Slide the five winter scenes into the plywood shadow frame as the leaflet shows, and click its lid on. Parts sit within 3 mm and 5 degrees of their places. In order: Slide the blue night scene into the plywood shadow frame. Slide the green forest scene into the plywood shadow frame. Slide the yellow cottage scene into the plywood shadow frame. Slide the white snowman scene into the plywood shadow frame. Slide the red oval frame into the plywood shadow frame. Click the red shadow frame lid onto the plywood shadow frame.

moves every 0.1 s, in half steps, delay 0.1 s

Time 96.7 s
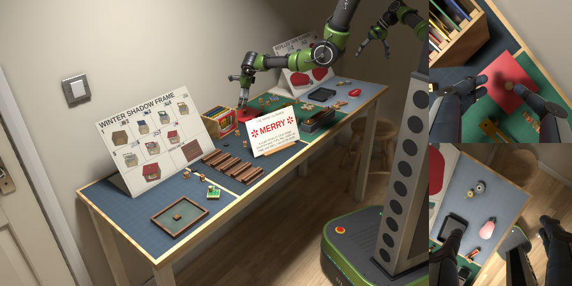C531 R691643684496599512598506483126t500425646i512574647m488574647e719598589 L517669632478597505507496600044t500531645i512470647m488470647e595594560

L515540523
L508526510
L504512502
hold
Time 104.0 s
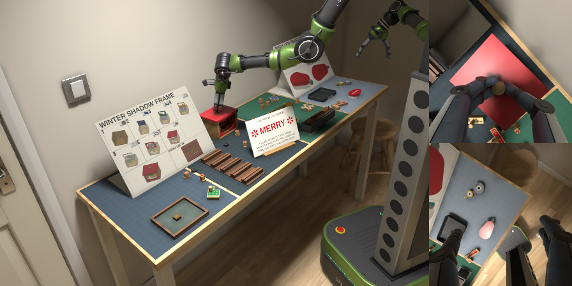C531 R692643684495599512598507483126t500425646i512574647m488574647e719598589 L488662603478598497507504600010t500513644i512488646m488485645e577588558

L504526498
L504518498
L504508498
L504498498
L504492496
L504488496
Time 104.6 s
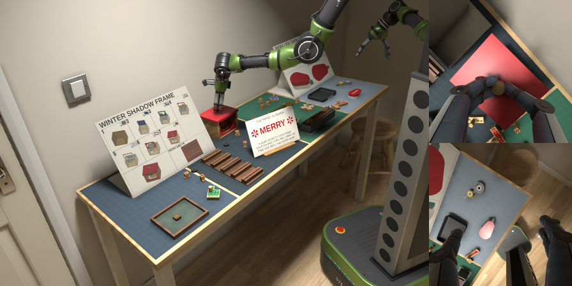C531 R691643684496599512598506483126t500425646i512574647m488574647e719598589 L488662603479598497507505600010t500513644i512487647m488485646e577589558

L504486498
Lt500483493i500515494m500515495
Lt500482492i500516493m500516494
Lt500480491i500518492m500518493
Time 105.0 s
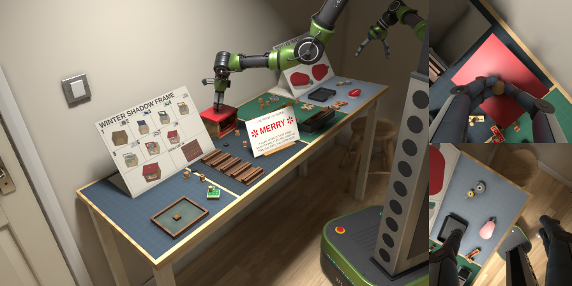C531 R691643684496599512598506483126t500425646i512574647m488574647e719598589 L488661603479598497507504600010t500513644i512487647m488484646e578589557

Lt500478489i500519491m500519492
hold
hold
L502494498
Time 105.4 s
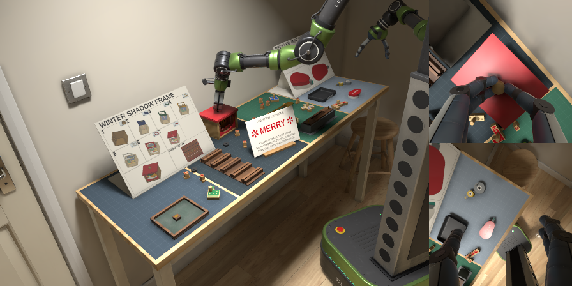C531 R691643684496599512598506483126t500425646i512574647m488574647e719598589 L488661603479598497507504600010t500513644i512487647m488485647e578589557

hold
L502498498
L504506498
L504510500
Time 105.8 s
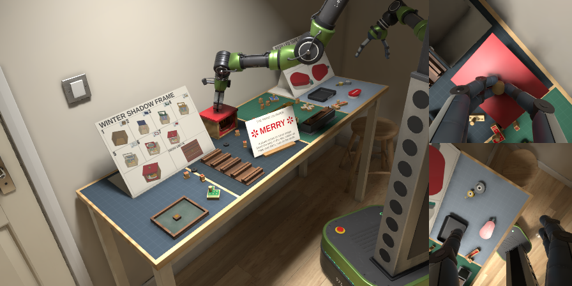C531 R691643684496599512598506483126t500425646i512574647m488574647e719598589 L488660603479598497507504600010t500513644i512487647m488485647e578589557

L502508500
Lt500479490i500518492
hold
Lt500478489i500519492m500519492
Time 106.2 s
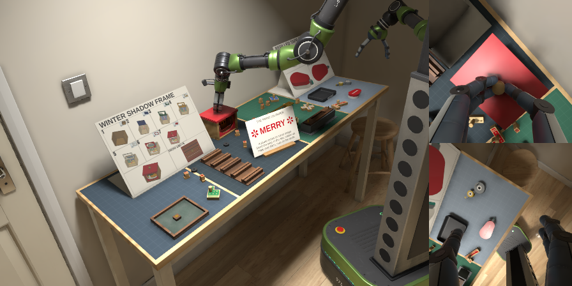C531 R691643684496599512598506483126t500425646i512574647m488574647e719598589 L487662603479598497507504600010t500513644i512487647m488485646e578589558

hold
Lt500481491i500516493m500517493
Lt500492497i500507498m500507498
L506500498t500501500i500499500m500499500
L506498498t500502500i500498500m500498500
Lt500503500i500497500m500497500
L504498498t500503500i500496500m500496500
L504494498t500511500i500488499m500489500
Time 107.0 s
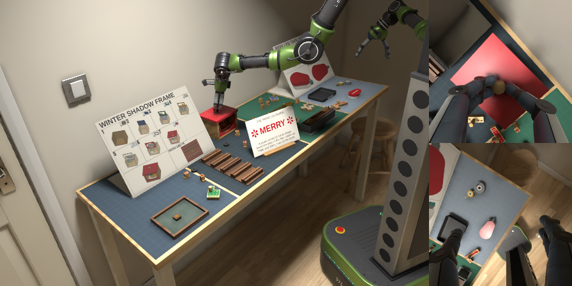C531 R691643684496599512598506483126t500425646i512574647m488574647e719598589 L488662603479598497507504600016t500517645i512484647m488483646e578589557

L506482498t500513501i500483499m500484500
L510464498i500488499m500490500
L520440495502500502500t500506500i500495500m500496500
L530420491
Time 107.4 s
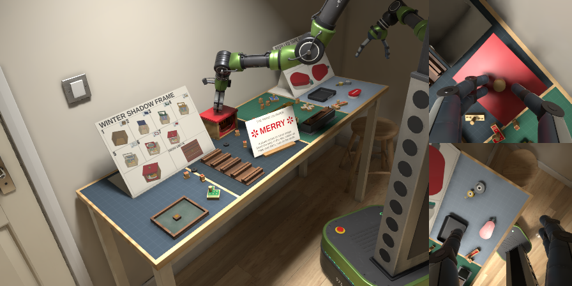C531 R691643684496599512598506483126t500425646i512574647m488574647e719598589 L488659603479598497507504600041t500528646i512470646m488470647e579590557

L537408482510502510500
L545404476521502517500
L549408472527502523500
L549410470527502523500
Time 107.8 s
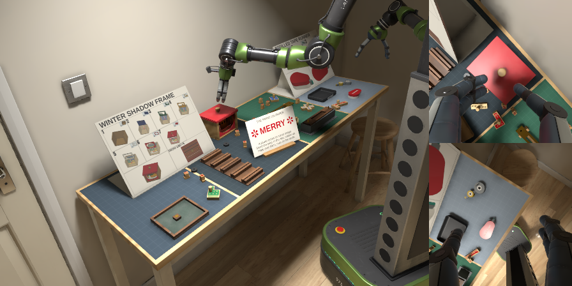C531 R691643684496599512598506483126t500425646i512574647m488574647e719598589 L494645601474597503508499600044t500531645i512470646m488470647e589594553

L541426474521502519500
L531446481515502513500
L518468489508502508500
L508484496504500504500
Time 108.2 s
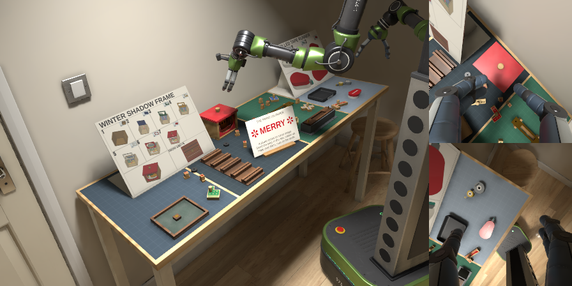C531 R691643684496599512598506483126t500425646i512574647m488574647e719598589 L501631597463591516510487599044t500531645i512470646m488470647e602597547

L502494498
hold
hold
hold
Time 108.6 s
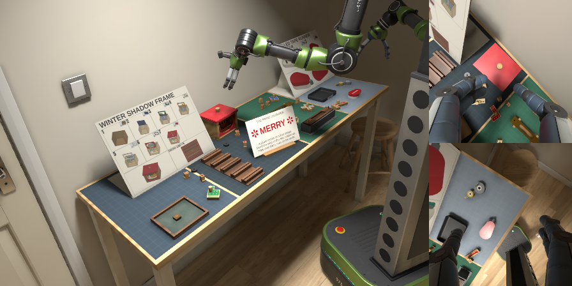C531 R691643684496599512598506483126t500425646i512574647m488574647e719598589 L502630597461591518510485598044t500531645i512470646m488470647e603598547

hold
L502500498
L502500496
hold
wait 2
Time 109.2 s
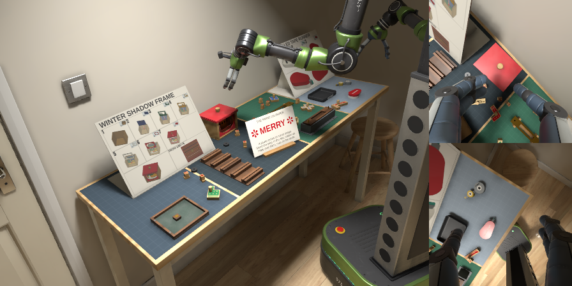C531 R691643684496599512598506483126t500425646i512574647m488574647e719598589 L502630596461591518510485598044t500531645i512470646m488470647e603598547

hold
hold
hold
hold
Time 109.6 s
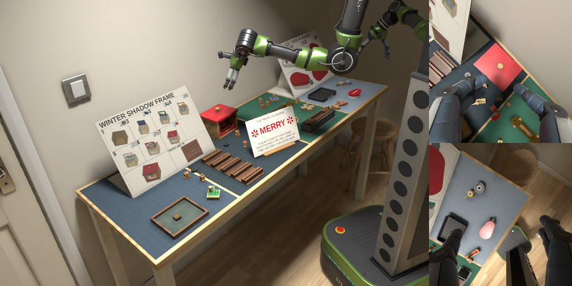C531 R691643684496599512598506483126t500425646i512574647m488574647e719598589 L502630596461591518510485598044t500531645i512470646m488470647e603598547

hold
hold
hold
hold
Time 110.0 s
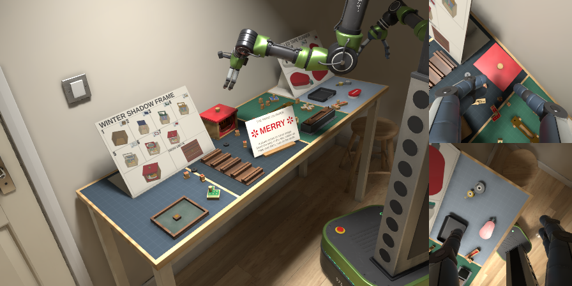C531 R691643684496599512598506483126t500425646i512574647m488574647e719598589 L502630596461591518510485598044t500531645i512470646m488470647e603598547

done
